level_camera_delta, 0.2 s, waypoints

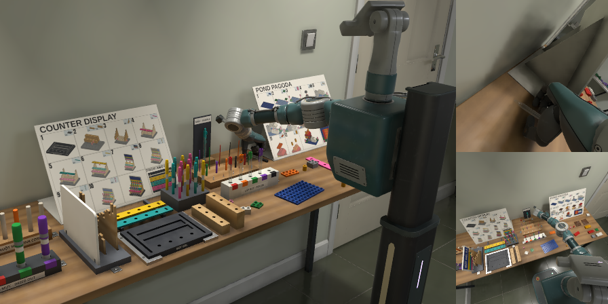R 124 789 1940, 7 100 4, 69 -8 72, 11, tips 17 29 106, 18 65 107, 7 44 74, -10 40 66, -22 39 60. Base. Camera 785, 1 37 93, 100 -4 0

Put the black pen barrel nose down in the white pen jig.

R500500500500500500493t500506501i500496501m500500500r500500499l500500500 B500499500
